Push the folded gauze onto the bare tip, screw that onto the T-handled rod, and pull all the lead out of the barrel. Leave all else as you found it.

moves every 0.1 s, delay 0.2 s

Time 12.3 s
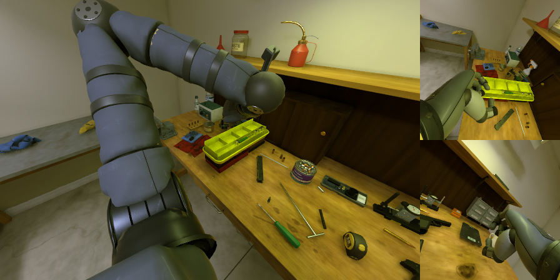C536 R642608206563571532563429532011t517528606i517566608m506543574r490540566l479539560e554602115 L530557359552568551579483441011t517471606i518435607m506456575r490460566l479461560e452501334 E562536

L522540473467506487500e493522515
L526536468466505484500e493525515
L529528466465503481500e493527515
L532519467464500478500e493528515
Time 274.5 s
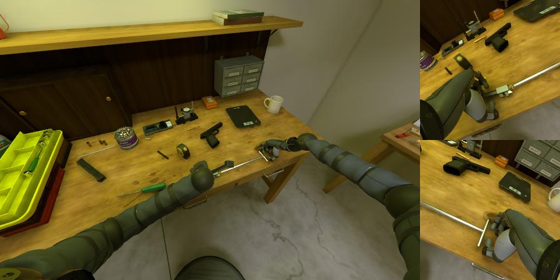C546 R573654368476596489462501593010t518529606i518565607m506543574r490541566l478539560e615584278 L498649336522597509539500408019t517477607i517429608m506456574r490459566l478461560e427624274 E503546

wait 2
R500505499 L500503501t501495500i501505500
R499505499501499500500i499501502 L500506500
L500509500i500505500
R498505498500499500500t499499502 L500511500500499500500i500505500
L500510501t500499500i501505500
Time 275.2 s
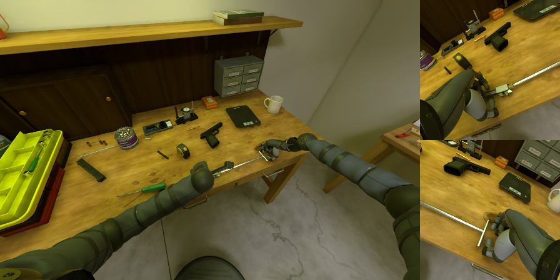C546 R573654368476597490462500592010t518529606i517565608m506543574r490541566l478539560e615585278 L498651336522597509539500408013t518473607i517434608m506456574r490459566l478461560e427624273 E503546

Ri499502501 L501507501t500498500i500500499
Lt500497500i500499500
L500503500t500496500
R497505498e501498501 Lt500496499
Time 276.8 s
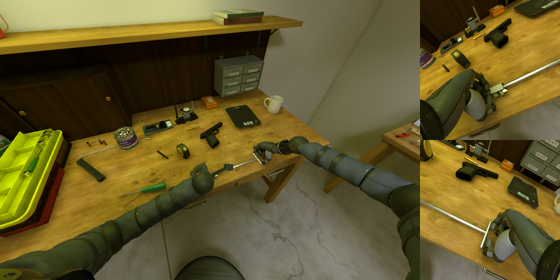C546 R561653363477597490462500592010t516529606i517566608m506543574r490541566l478539560e616583278 L497654336522597509540500408000t517464604i520440606m506456569r490459563l479461557e426625272 E503546

R479505490t504498502 L504500501500501499500m500500497r500499497l500500498
R480505491t505498502 Li503513494m500500497l500500498
R480506492
Lm500499498r500499497l500499498
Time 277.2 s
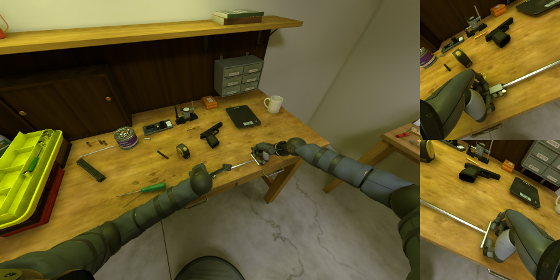C546 R558653361477597491462500593011t516529606i517566608m506543574r490541566l478539560e616583277 L496654336522597510540500408000t516463604i518440606m506456566r490459559l479461554e425625272 E503546

Rt506498502
hold
Rt507498502
R482505493 Lm500500499r500499499l500499499
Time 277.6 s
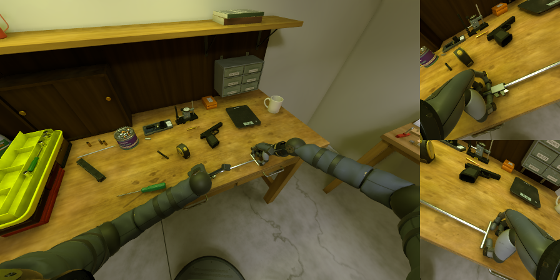C546 R558653361477597491463500593011t516529606i517565608m506543574r490541566l478539560e616583277 L495654336521597510542500409000t518463604i524441606m506455563r490458556l478460551e425625271 E503546

R479505492
R475506491t508498502 L511499502
R468505488500497501500e494502506 L510499502
R461505485499496501500t509499502 L510499502
R459505484 L510499502
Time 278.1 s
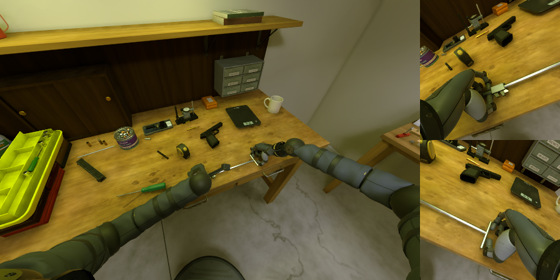C546 R557654361477597491463500593011t516528606i517565608m506543574r490541566l478539560e616583277 L495654336521597510542500409000t518463604i524441606m506455563r490457556l478459550e425625271 E503546

R459505484 L509499502
R460505485500497501500t509499502
R461505485
R464505485
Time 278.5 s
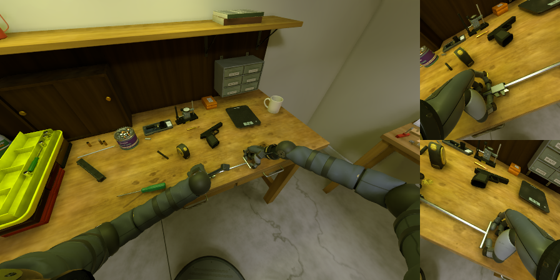C546 R546654356477597490461500592011t517528606i517565608m506543574r490541566l478539560e614584279 L494654336521597510542500409001t519464604i524441606m506455563r490457556l478459550e424625271 E503546

R467505486
R470505488499498501500t509500502
R472505489
R475505490
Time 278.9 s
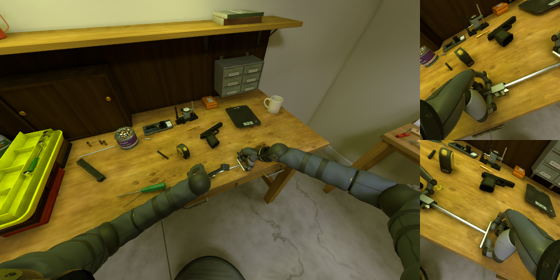C546 R539654354477597490461500592011t517528606i517565608m506543574r490541566l478539560e613585280 L494654336521597510542500409001t519464604i524441606m506455563r490457556l478459550e424625271 E503546

R491505496
R497504497t502499501
R498504497t501499501 Lt502490495i495508495
Rt499498501i500501501 Lt502491496i495507496
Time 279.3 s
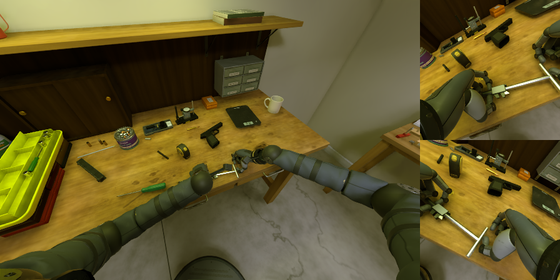C546 R532654351476596489459500591010t525529607i518564607m506543574r490541566l478539560e610587281 L497654336522597509540500408000t517463605i525441607m506455563r490457556l478459550e426625272 E503546

Rt497498500
Rt496498500 Lt502495498i500505498l500499500
Rt495498500 Lt501495498
Rt495499501i499502502
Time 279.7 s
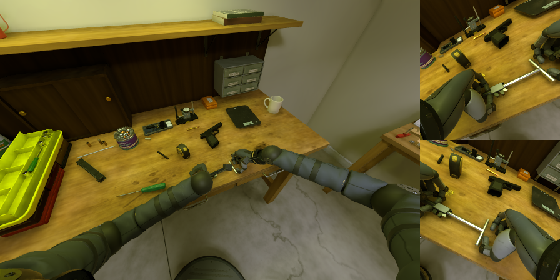C546 R532654351476596490459500591010t524528607i518564607m506543574r490541566l478539560e610588281 L497654336522597509539500408001t518464605i518440607m506455563r490457556l478458550e426625272 E503546

Rt494499501 Li501506497
Rt493500501
L500501501
Rt495499500
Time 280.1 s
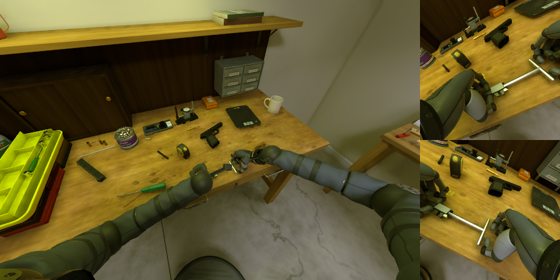C546 R532654351476596489459500591010t519529607i517565608m506543574r490541566l478539560e610588281 L497654336522597509539500408002t518464605i518440607m506455563r490457556l478458550e426625272 E503546

Lt500496498i501504498
R503502500 Lt500499499i500501499
R504498501500498500500 Lt500501500i500499500
R503491501500494500500t499499501 Lt500502500i499498500
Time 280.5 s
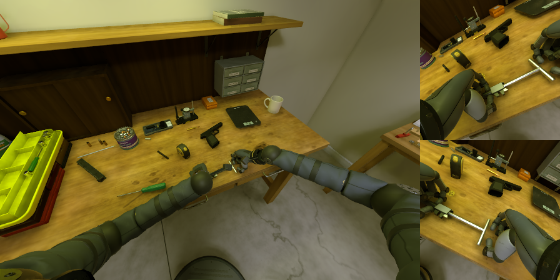C546 R532654351476596489459500591010t515529606i517565608m506543574r490541566l478539560e611588281 L497654336522597509539500408002t518465605i518440606m506455563r490457556l478458550e426625272 E503546

R498485500500490500500t501500501i500501500 Lt500503501i499497500
R487486496500484499500t502501500i500499499 Lt500504501i499496500
R478493492500480499500t503501500 L499499500t500509502i499493501m500501505r500502504l501502503
R476504491500482500500t502501499e487500513 L498496499t499510502m500502507r500501504l501503504
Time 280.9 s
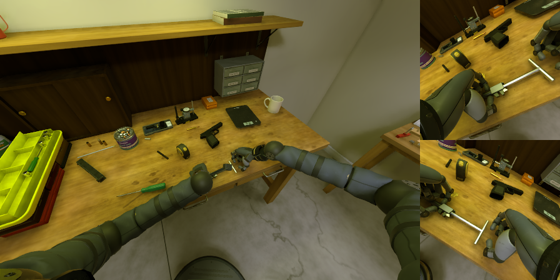C546 R531649350478597486446500584012t515528607i517566609m506543574r490541566l478539560e610584283 L497654336522597509539500408007t518468605i518436607m506455563r490457556l478458550e426625272 E503546

R481512493500488500500 L497491499t499510502m500501508r500502507l500501504e495497504
R491514496500494500500 L497485499500501500500t500503499m500500506l500501502
R501513500 L498481499500503500500t500499499m500499504r500500503l500500502
R510509504500501501500 L500483500500509500500r500500502
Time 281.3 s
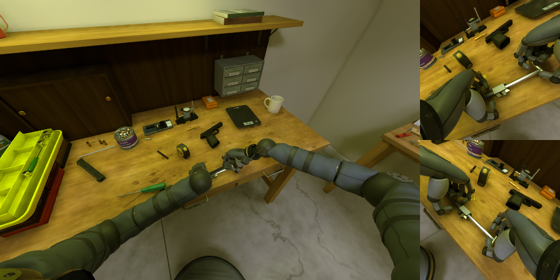C546 R523652347482597482431501573010t518529606i517565608m506543574r490541566l478539560e606585287 L496650336523597509539500408020t517479607i517431607m506457572r490460563l478460555e425624273 E503546

R517509506500503500500 L503487503500514500500m500500501r500500502l500500502
R521509508500505500500t497499501 L504494505500515500500t500499500m500500501
R521508508500505500500t495498502 L505498504500513500500r500500501l501500502
R518508506500504500500 L504500503500508500500r500500501
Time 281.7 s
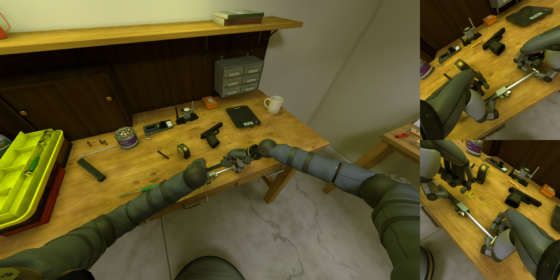C546 R528653350481597483434501575009t521530605i517565608m506543574r490541566l478539560e607585286 L497644336524597506523500403018t517476606i517431607m506457574r490460565l478460557e421621276 E503546

R514508503500503500500t493498501 L505500503500504500500l500500502
R509508501 L509501505
Rt492498501 L515501507l500501501
Rt493498501 L520502510
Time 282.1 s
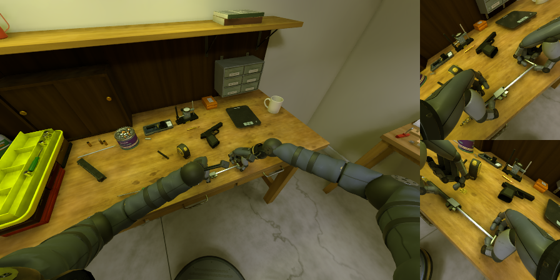C546 R532653352481597483437501578010t520529606i517565608m506543574r490541566l478539560e609585285 L499644338524597504515500401017t517476606i517431607m506456574r490460566l478460559e421620278 E503546

Rt493498501 L522503511e519499511
L520506510
L516509508
L511508505
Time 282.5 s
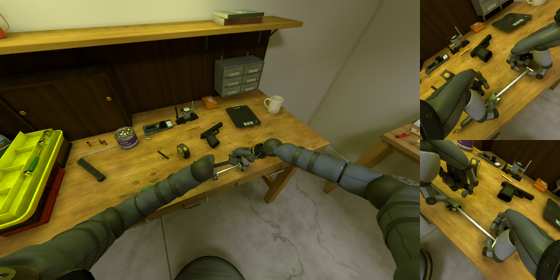C546 R532653352481597483437501578011t517528607i517565608m506543574r490541566l478539560e608585285 L507645341524597504515500401017t517476606i517431607m506456574r490460566l478461560e428620281 E503546

Rt496500500 L506507503
L503504502
hold
Rt497500500
